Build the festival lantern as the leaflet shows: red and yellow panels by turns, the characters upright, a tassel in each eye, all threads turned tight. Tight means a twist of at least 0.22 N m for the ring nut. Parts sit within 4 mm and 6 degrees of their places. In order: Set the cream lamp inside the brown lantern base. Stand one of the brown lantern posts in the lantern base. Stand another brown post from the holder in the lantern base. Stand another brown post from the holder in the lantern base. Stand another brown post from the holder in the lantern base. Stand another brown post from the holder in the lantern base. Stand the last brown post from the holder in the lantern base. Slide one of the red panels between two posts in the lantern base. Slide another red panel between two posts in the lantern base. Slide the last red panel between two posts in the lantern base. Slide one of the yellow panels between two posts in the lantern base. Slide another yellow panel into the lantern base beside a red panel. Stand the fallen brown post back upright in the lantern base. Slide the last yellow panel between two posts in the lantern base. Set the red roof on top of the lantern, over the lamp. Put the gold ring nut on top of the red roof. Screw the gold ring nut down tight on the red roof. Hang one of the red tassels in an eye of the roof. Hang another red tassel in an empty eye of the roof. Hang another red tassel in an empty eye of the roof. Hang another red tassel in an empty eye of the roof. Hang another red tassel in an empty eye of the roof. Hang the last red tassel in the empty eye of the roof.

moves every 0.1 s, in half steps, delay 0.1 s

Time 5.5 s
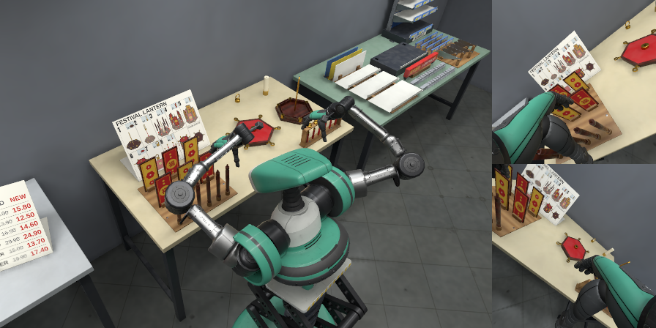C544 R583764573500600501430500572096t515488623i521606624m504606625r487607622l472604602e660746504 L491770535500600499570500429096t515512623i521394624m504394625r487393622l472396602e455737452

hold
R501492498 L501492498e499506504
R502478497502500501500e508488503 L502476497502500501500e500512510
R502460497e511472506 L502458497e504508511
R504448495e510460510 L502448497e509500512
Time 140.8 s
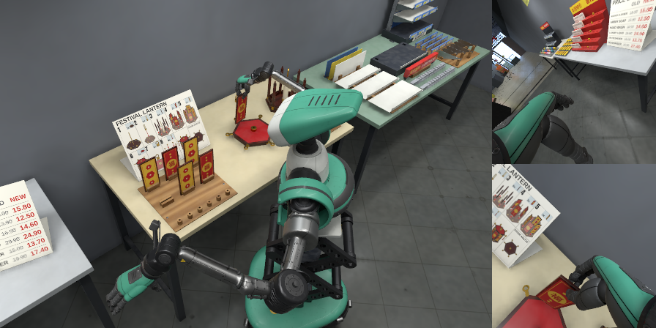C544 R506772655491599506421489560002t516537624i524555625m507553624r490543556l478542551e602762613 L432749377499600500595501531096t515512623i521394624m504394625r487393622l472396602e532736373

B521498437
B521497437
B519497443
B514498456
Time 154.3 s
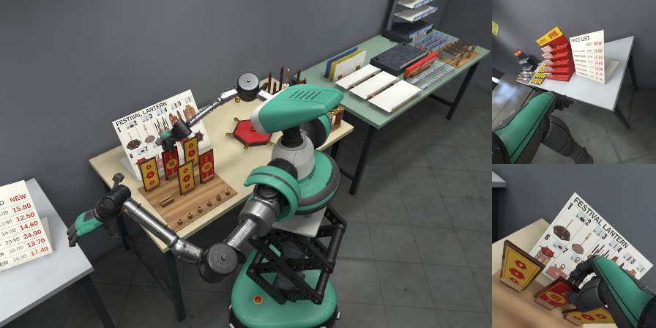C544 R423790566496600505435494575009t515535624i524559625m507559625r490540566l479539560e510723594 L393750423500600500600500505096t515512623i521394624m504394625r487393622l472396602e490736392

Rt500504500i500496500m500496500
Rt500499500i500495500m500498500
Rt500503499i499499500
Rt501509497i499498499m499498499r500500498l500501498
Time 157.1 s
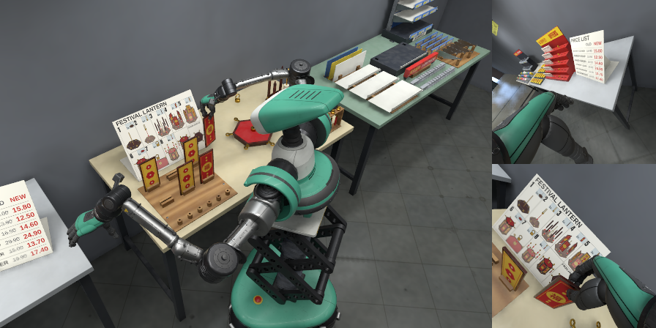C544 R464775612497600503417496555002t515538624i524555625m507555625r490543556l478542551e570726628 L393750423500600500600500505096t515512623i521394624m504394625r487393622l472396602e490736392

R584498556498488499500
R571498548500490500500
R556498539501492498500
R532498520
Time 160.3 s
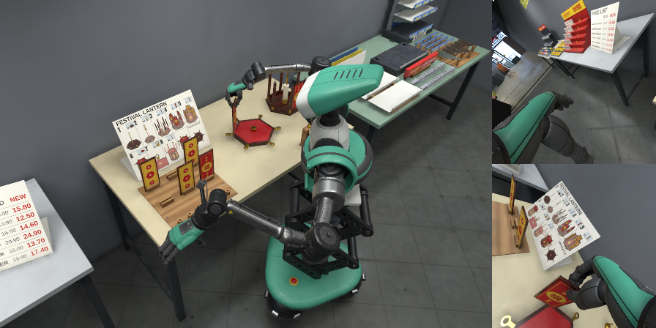C544 R493774636497600501402497518002t514538624i524554625m507555625r490543556l478542551e597739664 L461750413500600500594500533096t515512623i521394624m504394625r487393622l472396602e562736410

R530500559500492500500
R542502582500488500500
R546502590500486500500
R547504596498486499500e550536486
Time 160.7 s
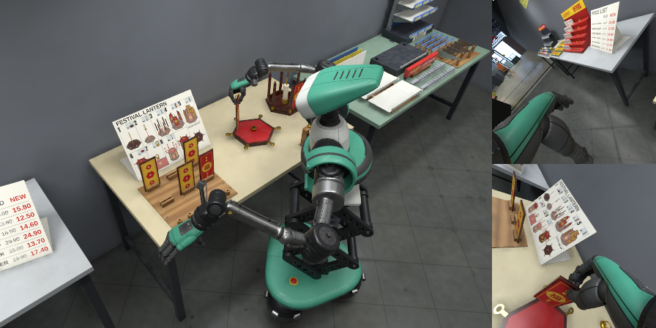C544 R499775647497600501401497513002t514538624i524554625m507555625r490543556l478542551e605744663 L461750412500600500594500533096t515512623i521394624m504394625r487393622l472396602e562736410

R547504596500488500500e542534485
R547504596500486500500e534528486
R549504597501486498500e526516490
R549502597501486498500e516512492
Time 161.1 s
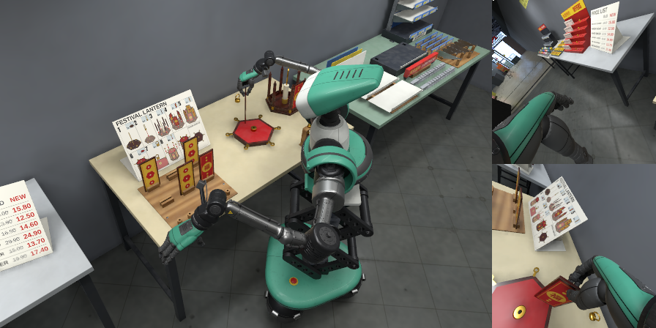C544 R509776667498600500400498503002t514538624i524554625m507555625r490543556l478542551e615751660 L461750412500600500594500533096t515512623i521394624m504394625r487393622l472396602e562736410

R549506597501486498500e509512495
R546500597501486498500e501504498
R549504597501486498500e493500502
R549504597501486498500
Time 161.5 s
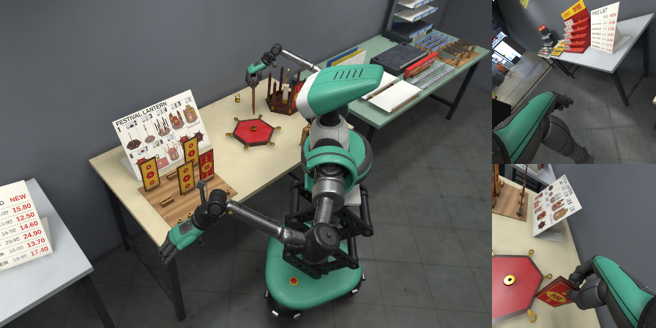C544 R520777687499600499400499493002t514538624i524554625m507555625r490543556l478542551e617753659 L461750412500600500594500533096t515512623i521394624m504394625r487393622l472396602e562736410

R549504597501486498500
R547502596503486500500
R548504591503488500500
R548508566501492498500
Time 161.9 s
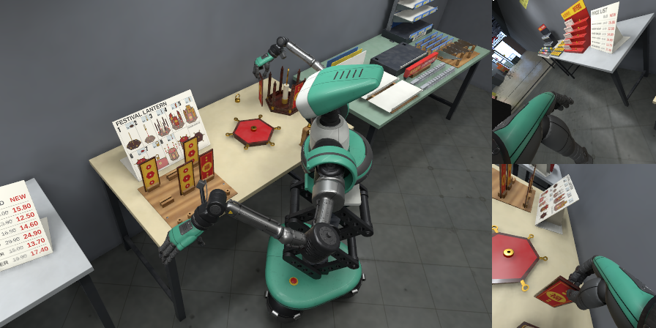C544 R530778707499600499402499483002t514538624i524554625m507555625r490543556l478542551e614750661 L461750412500600500594500533096t515512623i521394624m504394625r487393622l472396602e562736410

R544512537
R532510518
R518506506
R507502501501500498500
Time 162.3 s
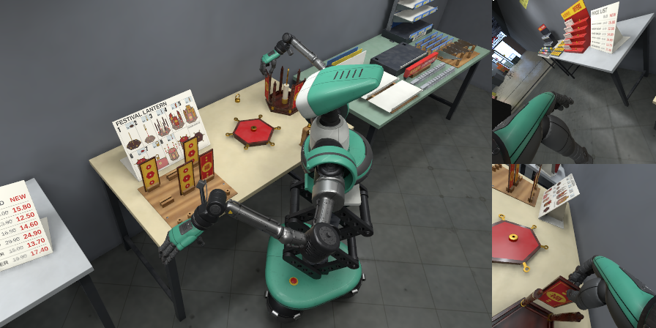C544 R539780717500600499402500479002t514538624i524554625m507555625r490543556l478542551e612749661 L461750413500600500594500533096t515512623i521394624m504394625r487393622l472396602e562736410

hold
hold
hold
hold
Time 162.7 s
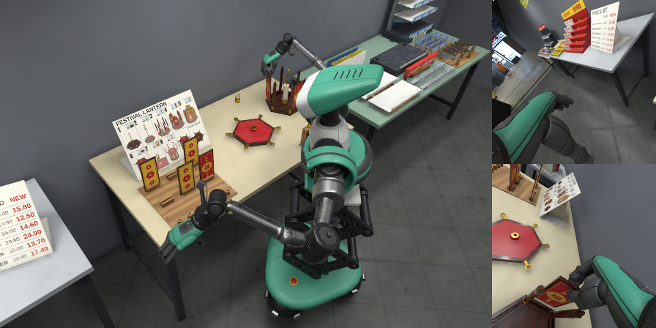C544 R540780717500600500402500479002t514538624i524554625m507555625r490543556l478542551e612749661 L461750412500600500594500533096t515512623i521394624m504394625r487393622l472396602e562736410

R508504506498502496500
R514510511497504495500
R515512510498504496500
R512508504
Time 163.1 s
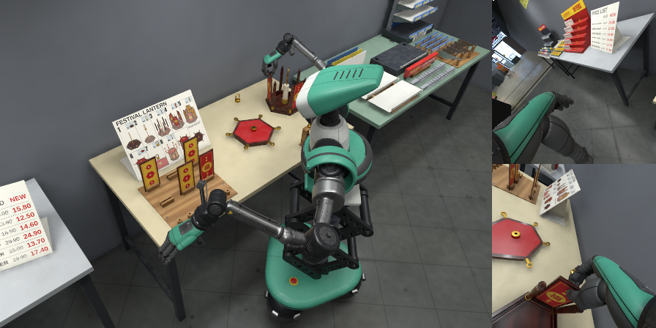C544 R542781718503600498402502481002t514538624i524554625m507555625r490543556l478542551e612749661 L461750412500600500594500533096t515512623i521394624m504394625r487393622l472396602e562736410

R507508501
R503508500
R500508500
R500508500
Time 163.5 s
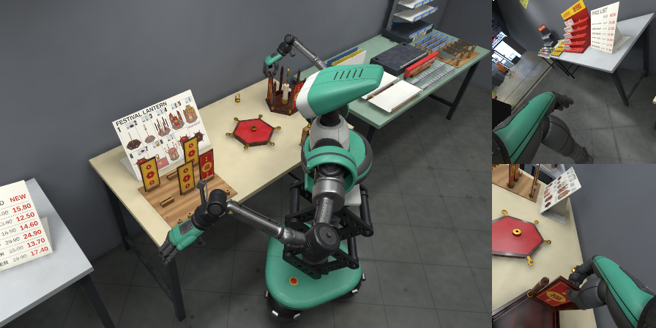C544 R543783718503600498402503481002t514538624i524554625m507555625r490543556l478542551e613749661 L461750412500600500594500533096t515512623i521394624m504394625r487393622l472396602e562736410

hold
hold
Rt502511496i498494497m499495498
hold
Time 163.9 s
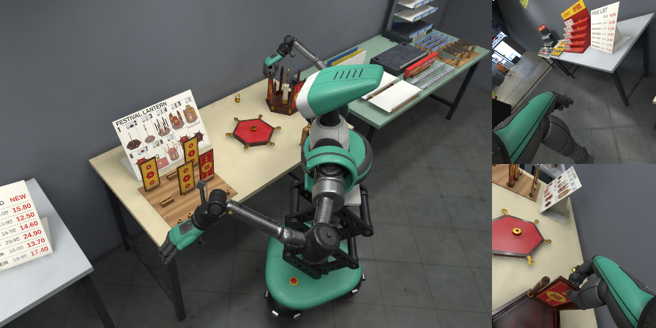C544 R543784718503600498402503481002t514538624i524554625m506555625r490543556l478542551e613749661 L461750412500600500594500533096t515512623i521394624m504394625r487393622l472396602e562736410

hold
R501502498e500512497
R502504497502498504500e505514497
R508506496502498507500
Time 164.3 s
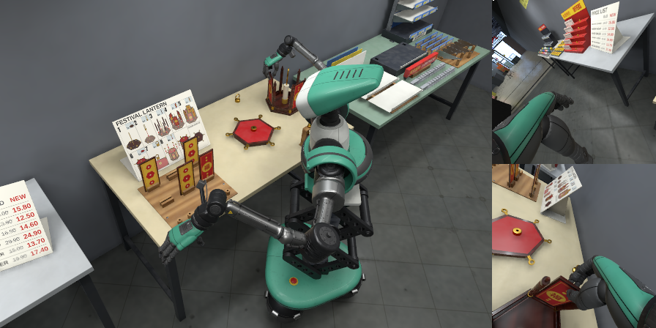C544 R544785718503600499402503481002t514538624i523554625m506555625r490543556l478542551e613750661 L461750412500600500594500533096t515512623i521394624m504394625r487393622l472396602e562736410

R512506497501500508500
R517504498501500508500
R517502498500500510500
hold
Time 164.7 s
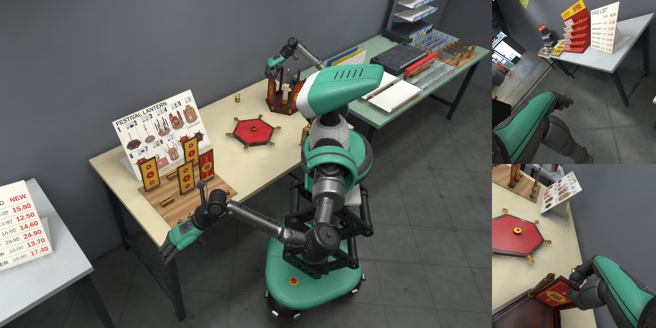C544 R546786718497600500402497480002t514538624i523554625m506555625r490543556l478542551e616753659 L461750412500600500594500533096t515512623i521394624m504394625r487393622l472396602e562736410

R503500500500500503500
hold
R500500500
Rt501510497i499494498
R500504500
R500510500
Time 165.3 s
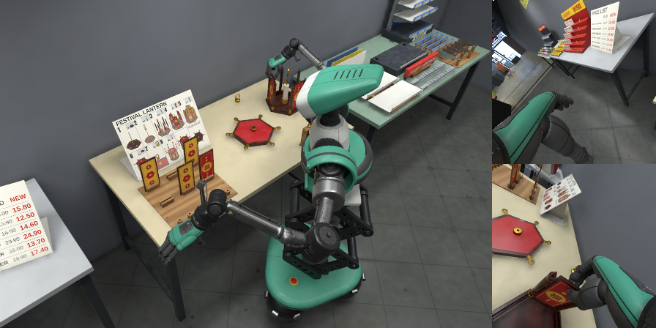C544 R547786718495600500402495480002t514538624i523554625m506555625r490543556l478542551e618755658 L461750412500600500594500533096t515512623i521394624m504394625r487393622l472396602e562736410

R500510500
R500508500t501508498i499496499m500496499
Rt500503499i500499499m500499499
Rt500499500i500501500m500501500
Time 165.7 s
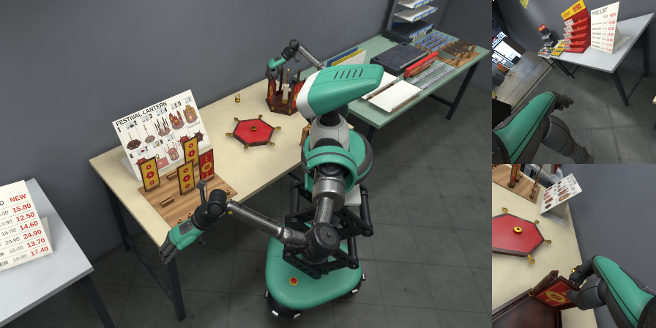C544 R547788718495600500402495480002t514538624i523554625m506555625r490543556l478542551e618755658 L461750412500600500594500533096t515512623i521394624m504394625r487393622l472396602e562736410

Rt500499500i500501500m500501500
Rt500498500i500502500m500502500
Rt500498500i500503500m500503500
Rt500495500i500506500m500506500r500499501l500499501
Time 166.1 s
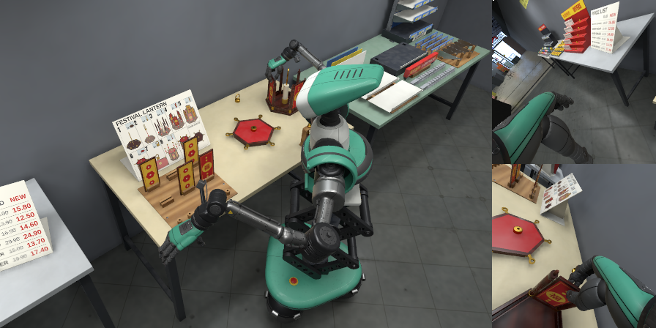C544 R547788718495600500402495480006t514536625i523556625m506557625r490543556l478542551e618755658 L461750412500600500594500533096t515512623i521394624m504394625r487393622l472396602e562736410

Rt501494500i500507500m500507500r500499502
Rr500498506l501498505
Ri500503500r500499504l501499503
Rr500499507l501499506
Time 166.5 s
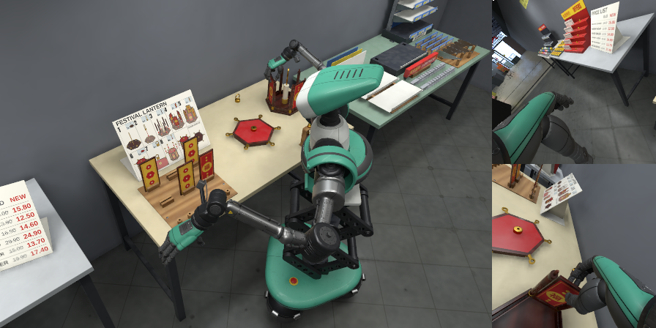C544 R547788718495600500402495480018t515530624i523563625m506564625r490542559l478541553e618755658 L461750412500600500594500533096t515512623i521394624m504394625r487393622l472396602e562736410

hold
Rr500499503l500499504
Rr500500501
Rr500500501
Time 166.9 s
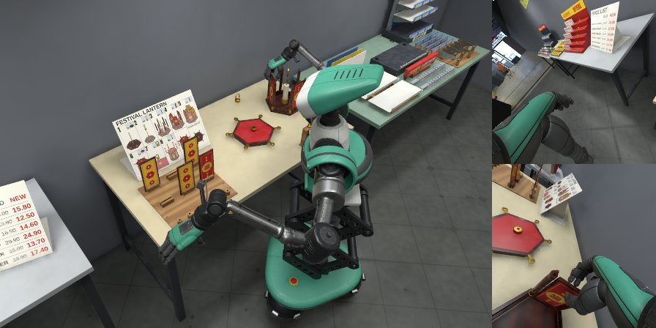C544 R547788718495600500402495480020t515529624i523564625m506564625r490540565l479539559e618755658 L461750412500600500594500533096t515512623i521394624m504394625r487393622l472396602e562736410

hold
R502496501
R502484501
R501470498
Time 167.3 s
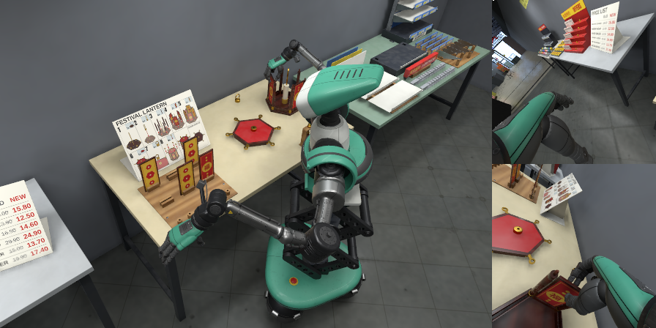C544 R547788718495600500402495480020t515529624i523564625m506564625r490540566l478539560e618755658 L461750412500600500594500533096t515512623i521394624m504394625r487393622l472396602e562736410

R500462497
R497462495
R490470487500502500500
R486476479500504500500
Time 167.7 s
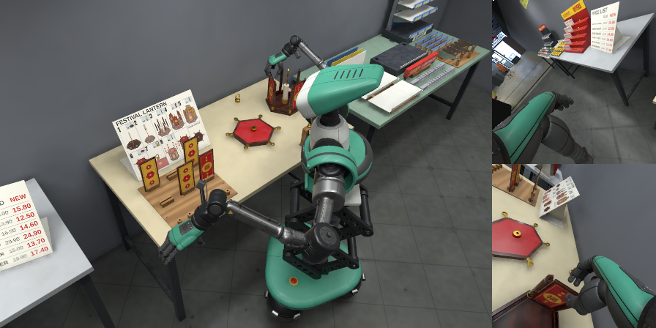C544 R547781717494600500402495480020t515529624i523564625m506564625r490540566l478539560e618753659 L461750412500600500594500533096t515512623i521394624m504394625r487393622l472396602e562736410

R484482472500506500500
R479484465500508500500
R472484452500510500500e515516491
R464484436498512499500e517518488
